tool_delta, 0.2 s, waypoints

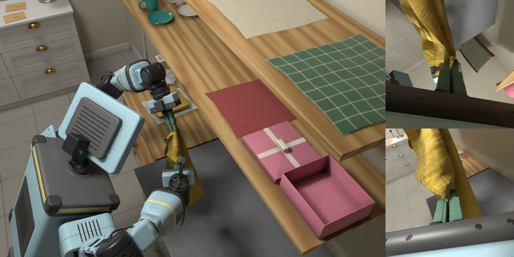R -78 1084 894, -6 39 92, 100 -2 7, 3. L -92 964 971, 32 79 -52, 86 -47 -19, 3. Base. Camera 1449, -2 71 71, 100 2 0

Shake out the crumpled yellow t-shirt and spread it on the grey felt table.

R509508491504491497498 L507497500503500488500 B500500500
